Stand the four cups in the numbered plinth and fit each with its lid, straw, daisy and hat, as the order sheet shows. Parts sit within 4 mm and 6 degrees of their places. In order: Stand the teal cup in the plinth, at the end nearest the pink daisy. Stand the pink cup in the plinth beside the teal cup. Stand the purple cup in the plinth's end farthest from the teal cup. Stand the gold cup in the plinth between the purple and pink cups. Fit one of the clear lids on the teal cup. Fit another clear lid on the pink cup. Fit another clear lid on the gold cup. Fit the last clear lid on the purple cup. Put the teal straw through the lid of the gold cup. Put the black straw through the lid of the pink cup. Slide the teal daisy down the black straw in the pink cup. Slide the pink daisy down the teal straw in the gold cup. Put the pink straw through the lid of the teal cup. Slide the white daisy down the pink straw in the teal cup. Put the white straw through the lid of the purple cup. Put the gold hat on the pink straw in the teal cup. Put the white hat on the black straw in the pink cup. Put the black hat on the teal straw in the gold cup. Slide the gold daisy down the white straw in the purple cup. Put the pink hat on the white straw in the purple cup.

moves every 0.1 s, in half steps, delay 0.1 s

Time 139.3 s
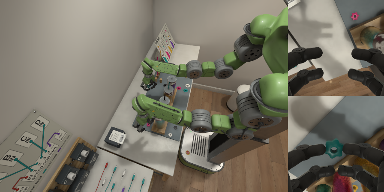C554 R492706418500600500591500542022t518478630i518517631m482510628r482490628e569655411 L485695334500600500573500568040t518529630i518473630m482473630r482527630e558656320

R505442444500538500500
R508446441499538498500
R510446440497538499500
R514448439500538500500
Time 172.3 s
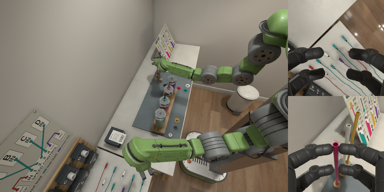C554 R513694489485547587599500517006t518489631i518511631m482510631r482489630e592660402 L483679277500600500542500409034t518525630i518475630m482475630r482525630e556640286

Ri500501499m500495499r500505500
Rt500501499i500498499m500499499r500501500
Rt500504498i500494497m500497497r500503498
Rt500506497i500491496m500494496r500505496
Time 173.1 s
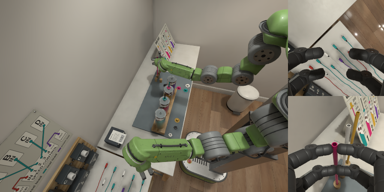C554 R513694489485547587599500517003t518489630i518508630m482506629r482494629e592660402 L483679277500600500542500409034t518525630i518475630m482475630r482525630e556640286

R504488499
R504474499
R502452499
R502434499
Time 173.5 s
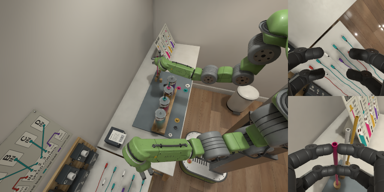C554 R513689489485547587599500517003t518489630i518509630m482506629r482494629e593659401 L483679277500600500542500409034t518525630i518475630m482475630r482525630e556640286

R502424493502494499500
R505426482501488497500
R505428456501480496500
R503430430501476496500 L504498499
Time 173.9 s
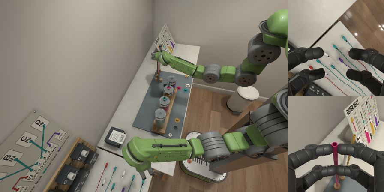C554 R513676486480547586597499523003t518489631i518509630m482506629r482494629e595656400 L483679277500600500542500409034t518525630i518475630m482475630r482525630e556640286

R499438412501474497500
R498448402500474500500
R497454398500474500500
R495458399500474500500
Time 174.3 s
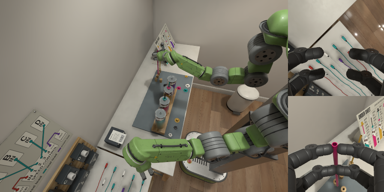C554 R512663467465547581591497541003t518490631i518509630m482506629r482494629e603656393 L483679277500600500542500409034t518525630i518475630m482475630r482525630e557640286

R491460400498474501500
R488462399498474501500e524502478
R488460397499474503500e519504481
R488460397499474503500
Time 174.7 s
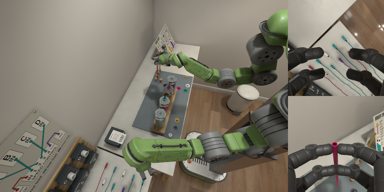C554 R510655445450547573582498558003t518490631i518509630m482506629r482494629e611655388 L483679277500600500542500409034t518525630i518475630m482475630r482525630e556640286

R486460397497472503500
R487462399496472501500
R488464399496472501500
R488464397497472503500
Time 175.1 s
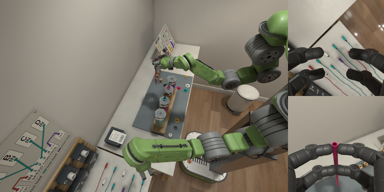C554 R506645421434547559567500574003t518490631i518509630m482506629r482494629e614654384 L483679277500600500542500409034t518525630i518475630m482475630r482525630e556640286

R492468396496472501500
R494466395496472501500
R497468394498472501500
R501472392498472501500
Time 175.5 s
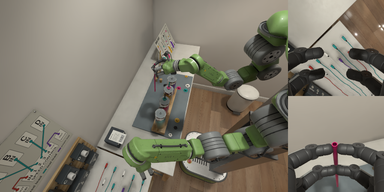C554 R504639401425547546554502584003t518490631i518509630m482506629r482494629e615652382 L483679277500600500542500409034t518525630i518475630m482475630r482525630e556640286

R506476393498472501500
R508478394498472501500
R509482392500472500500
R512488393502472499500
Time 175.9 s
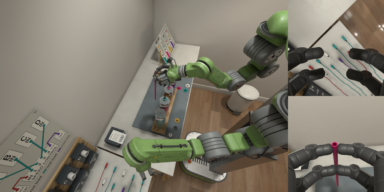C554 R504634379417547531536502593003t518490631i518509630m482506629r482494629e615651379 L483679277500600500542500409034t518525630i518475630m482475630r482525630e556640286

R512494406502474499500
R511500423502480499500
R508504447502486499500
R507506468500490500500
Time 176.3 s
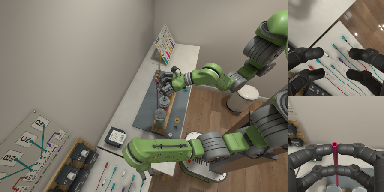C554 R506634358414547518520500598003t518490631i518509630m482506629r482494629e615650376 L483679276500600500542500409034t518525630i518475630m482475630r482525630e556640286

R505504488
hold
hold
hold
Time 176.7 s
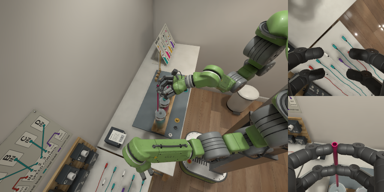C554 R506634357413547516518500598003t518490631i518509630m482506629r482494629e616651376 L483679277500600500542500409034t518525630i518475630m482475630r482525630e556640286

hold
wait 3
R515500500
R524502496e509510503
R525504494
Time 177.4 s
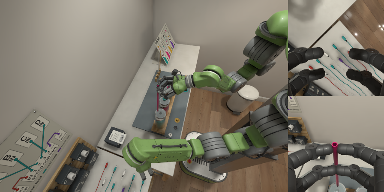C554 R507634357413547516518500598003t518490631i518509630m482506629r482494629e616651376 L483679276500600500542500409034t518525630i518475630m482475630r482525630e556640286

R522506495
R514506498
R510506499
R504504501t500505497i500493497
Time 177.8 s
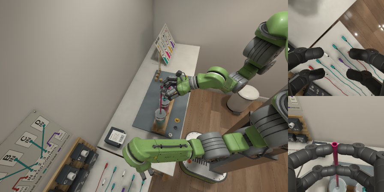C554 R511636355413547516518500598003t518490631i518509630m482506629r482494629e619653377 L483679277500600500542500409034t518525630i518475630m482475630r482525630e556640286

R503504501
R503506501
R504508501
hold
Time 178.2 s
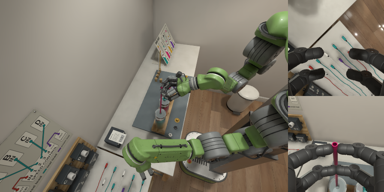C554 R511637355413547516518500598003t518490630i518509631m482506629r482494629e619653377 L483679277500600500542500409034t518525630i518475630m482475630r482525630e556640286

hold
hold
hold
R501496502
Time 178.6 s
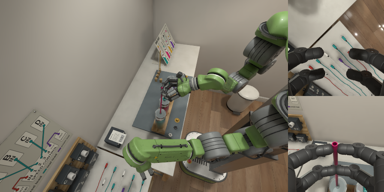C554 R511637355413547516518500598003t518490630i518509631m482506629r482494629e619653377 L483679277500600500542500409034t518525630i518475630m482475630r482525630e556640286

R499488503e490500495
R492484507e478506490 Le500498500
R484484509
R482490508
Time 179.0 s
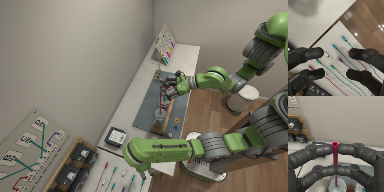C554 R509635356413547516518500598003t518490630i518509631m482506629r482494629e616654376 L483679277500600500542500409034t518525630i518475630m482475630r482525630e556640286

R485494507
R493498504
hold
hold
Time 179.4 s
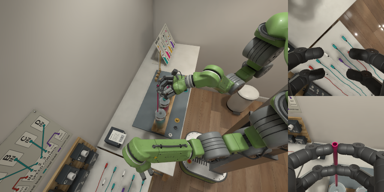C554 R506634357413547516518500598003t518490630i518509631m482506629r482494629e614653375 L483679276500600500542500409034t518525630i518475630m482475630r482525630e556640286

hold
R513500502
R523502501
R527504498
R523506499
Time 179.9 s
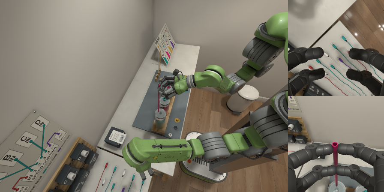C554 R509635357413547515518500598003t518490630i518509631m482506629r482494629e617654376 L483679276500600500542500409034t518525630i518475630m482475630r482525630e556640286

R516506499
R509506501
R504504501
R503504501
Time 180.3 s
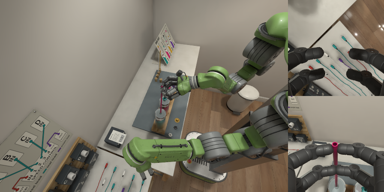C554 R511636356413547516518500598003t518490630i518509631m482506629r482494629e618655377 L483679277500600500542500409034t518525630i518475630m482475630r482525630e556640286

R503506501
R504506501
R504504501
hold
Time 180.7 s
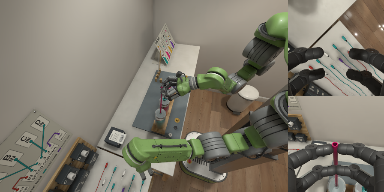C554 R511638356413547516518500598003t518490630i518509631m482506629r482494629e619655377 L483679277500600500542500409034t518525630i518475630m482475630r482525630e556640286

hold
hold
R503510501
R503526501
R503548501502500499500
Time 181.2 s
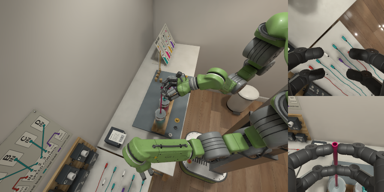C554 R511639356413547516518500598003t518490630i518509631m482506629r482494629e620657377 L483679276500600500542500409034t518525630i518475630m482475630r482525630e556640286

R502570499
R502590499
R503604501
R504610501
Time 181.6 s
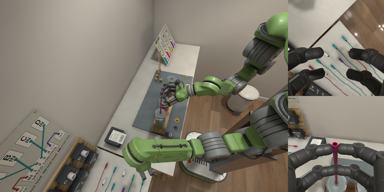C554 R511655356413547516518499598003t518490630i518509631m482506629r482494629e625663380 L483679277500600500542500409034t518525630i518475630m482475630r482525630e556640286

R504610501
R504600501
R503588501
R503568501
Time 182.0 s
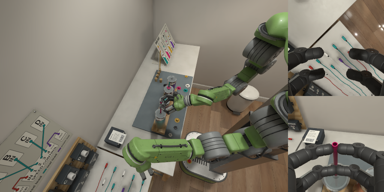C554 R511675356413547516518499598003t518490630i518509631m482506629r482494629e629668383 L483679277500600500542500409034t518525630i518475630m482475630r482525630e556640286

R503550501
R503530501
R504518501i500492495
hold
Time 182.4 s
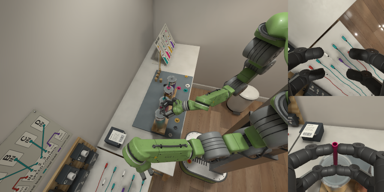C554 R511687356413547516518499598003t518490630i518509631m482506629r482494629e631671384 L483679277500600500542500409034t518525630i518475630m482475630r482525630e556640286

hold
hold
Rt500502499i500496498m500497499r500503499
R503500501t500501500i500499500m500499500r500501500
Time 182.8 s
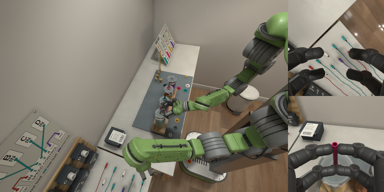C554 R511688356413547516518499598003t518490630i518509630m482506629r482494629e631671384 L483679277500600500542500409034t518525630i518475630m482475630r482525630e556640286

Rt500499500i500501500m500501500r500499500
Rt500498500i500502500m500502500r500498500
Rt500498499i500502499m500502499r500498499
Rt500497499i500503499m500503499r500497499
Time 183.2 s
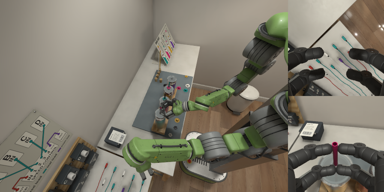C554 R511688356413547516518499598007t518488631i518511631m482507630r482492630e631672384 L483679277500600500542500409034t518525630i518475630m482475630r482525630e556640286

Rt500492500i500508500m500511500r500490500
Rt500487500i500513500m500516501r500485501
Rt500485501i500516500m500519501r500482501
Rt500490501r500487501
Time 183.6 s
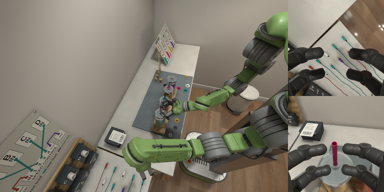C554 R511688356413547516518499598031t518475631i518522630m482522630r482478630e631672384 L483679277500600500542500409034t518525630i518475630m482475630r482525630e556640286

hold
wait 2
R503498501t500501499r500499500
hold
R503496501
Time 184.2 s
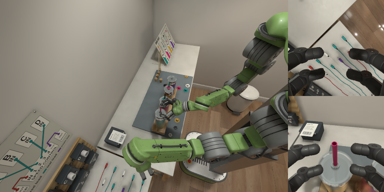C554 R511688356413547516518499598043t518470631i518529630m482529630r482471630e631671384 L483679277500600500542500409034t518525630i518475630m482475630r482525630e556640286

R503492501
R503484501
R503468501499500498500
R503452501
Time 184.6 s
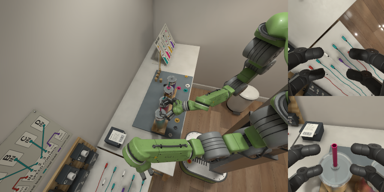C554 R511686356413547516518499598042t518471630i518529630m482529630r482471630e631671384 L483679277500600500542500409034t518525630i518475630m482475630r482525630e556640286

R511448501494504494500
R526458502487508485500
R547482502478512478500
R567508499471516474500
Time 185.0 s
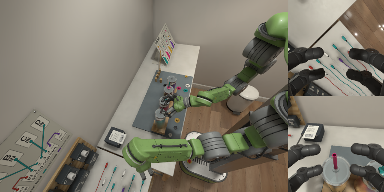C554 R513677356416553516520503598042t518471630i518529630m482529630r482471630e629668383 L483679277500600500542500409034t518525630i518475630m482475630r482525630e556640286

R576534495467522469500
R574558487466528467500
R558576477466530467500
R536588468466532467500
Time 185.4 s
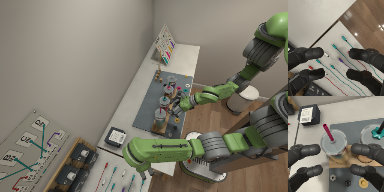C554 R530686354434574513540520590042t518471630i518529630m482529630r482471630e632666385 L483679277500600500542500409034t518525630i518475630m482475630r482525630e556640286

R516594459470534466500
R504596455473534467500
R502596453475536468500
R502594455475540468500
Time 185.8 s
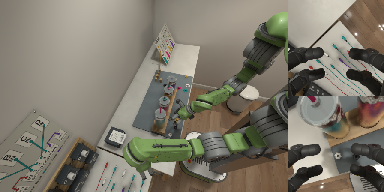C554 R533704346453588509562525574042t518471630i518529630m482529630r482471630e625668380 L483679277500600500542500409034t518525630i518475630m482475630r482525630e556640286

R506590458477542467500
R509588463479544467500
R509590468481544468500
R500596473485542471500
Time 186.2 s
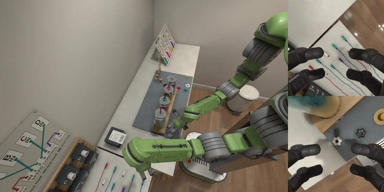C554 R534724337478597506586517548042t518471630i518529630m482529630r482471630e614670374 L483679276500600500542500409034t518525630i518475630m482475630r482525630e556640286

R489590478490538474500
R481576485492528482500
R480556492495518491500
R486538496497510497500
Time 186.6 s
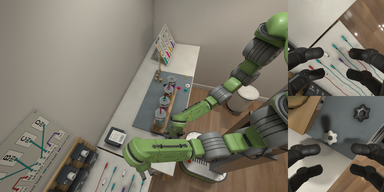C554 R532742332498600502598502522042t518471630i518529630m482529630r482471630e601672368 L483679276500600500542500409034t518525630i518475630m482475630r482525630e556640286

R491518499497506499500
hold
hold
hold
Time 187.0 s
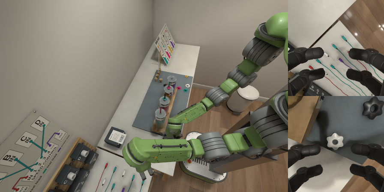C554 R530748331501600500599499516042t518471630i518529630m482529630r482471630e597671366 L483679277500600500542500409034t518525630i518475630m482475630r482525630e557640286

hold
hold
R503500501
R501500502
hold
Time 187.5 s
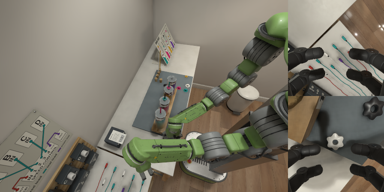C554 R530748331500600500599500516042t518471630i518529630m482529630r482471630e598672367 L483679276500600500542500409034t518525630i518475630m482475630r482525630e556640286

hold
hold
R503516501t500506500i500495500m500495500r500505500e493488498
R501530504t500512500i500489500m500489500r500511500
R501530504i500488500m500488500r500512500
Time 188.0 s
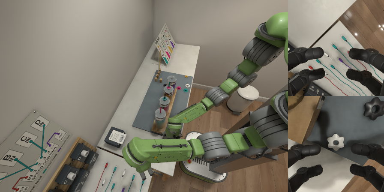C554 R530749331500600500599500516040t518472630i518529630m482529630r482471630e597671366 L483679277500600500542500409034t518525630i518475630m482475630r482525630e556640286

R501518504t500508500i500490500m500490500r500510500
R503506501t500502500i500500501m500495500r500505500
Rt500494500i500498499m500499500r500501500
Rt500496498i500494497m500498498r500502498
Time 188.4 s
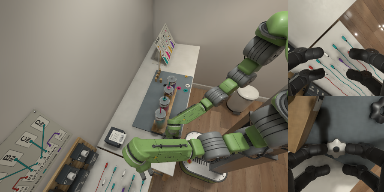C554 R529753332500600500599500516023t519482631i518520631m482517630r482483630e596671366 L483679277500600500543500409034t518525630i518475630m482475630r482525630e557640286

Rm500497498r500503498
Rt500504499i500493499m500494498r500506498
hold
hold
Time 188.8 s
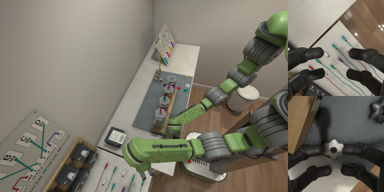C554 R530753332500600500599500516023t518478630i518517630m482513628r482487629e596671366 L483679277500600500542500409034t518525630i518475630m482475630r482525630e556640286

Rt500505499i500494499m500498500r500503500
Rt500504499
Rr500501500
hold
R503494501
R504482501
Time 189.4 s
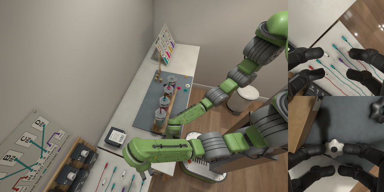C554 R530753332500600500599500516022t519479631i518517631m482510628r482491628e596671366 L483679277500600500542500409034t518525630i518475630m482475630r482525630e556640286

R508460499
R513440496
R517420494
R519404494
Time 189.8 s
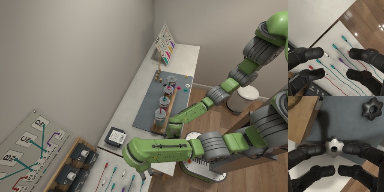C554 R531746331500600500599500516022t519479631i518517631m482510628r482491628e599670367 L483679276500600500542500409034t518525630i518475630m482475630r482525630e557640286

R511396496
R500396500
R488396508
R475398514
